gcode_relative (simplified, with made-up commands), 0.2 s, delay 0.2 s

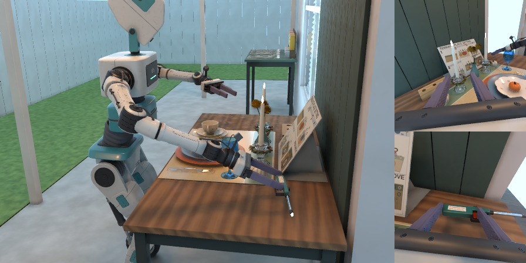R 706 -470 83, 92 0 -40, 0 -100 0, 97. L 489 262 228, 73 -65 -20, -66 -75 0, 56. Base. Camera 611 -1765 679, -14 94 -31, 99 14 -3

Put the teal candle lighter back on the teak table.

T1 G91 G1 X0.3 Y-0.1 Z-4.7 A0.0 B0.0 C0.0 S95.2
